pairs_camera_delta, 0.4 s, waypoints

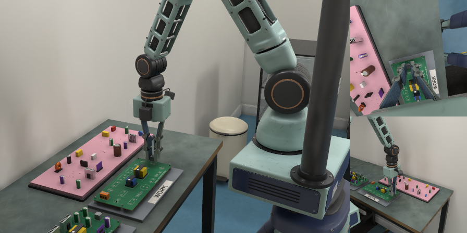R -67 112 1244, 0 92 39, 92 16 -37, 14. Base. Camera 630, 0 -92 -39

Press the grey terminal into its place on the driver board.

position x=+0 y=+6 z=+3 grip=-14
